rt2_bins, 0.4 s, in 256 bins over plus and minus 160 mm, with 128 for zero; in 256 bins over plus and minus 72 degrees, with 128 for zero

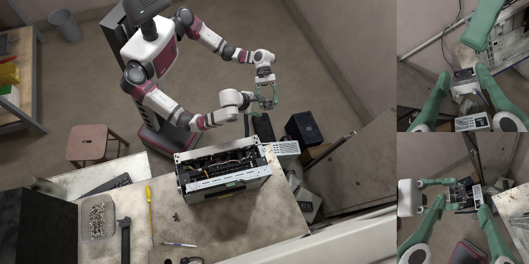R 605 -27 300, 49 55 -67, 23 -83 -51, 62. L 628 34 261, 54 -75 -39, -84 -52 -17, 48. Camera 669 -622 1216, -23 36 -90, 87 48 -3

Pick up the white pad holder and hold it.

0 115 137 119 115 117 151 98 108 133 124 155 92 100 158
